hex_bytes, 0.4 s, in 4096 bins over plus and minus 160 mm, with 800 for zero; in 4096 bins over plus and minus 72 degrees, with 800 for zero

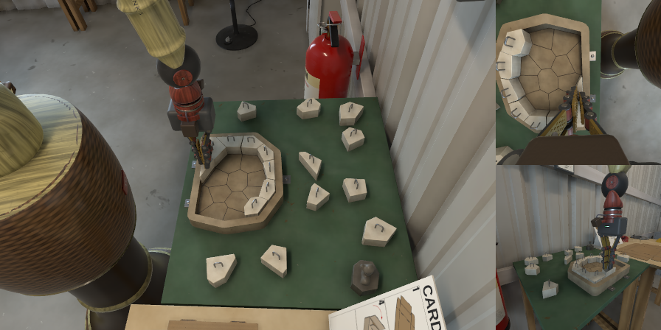R -174 705 563, -2 100 -1, -100 -2 6, 3. Base. Camera 780, -7 80 60, 100 9 0

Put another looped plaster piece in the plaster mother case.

7F281786F800800800FFF800800800
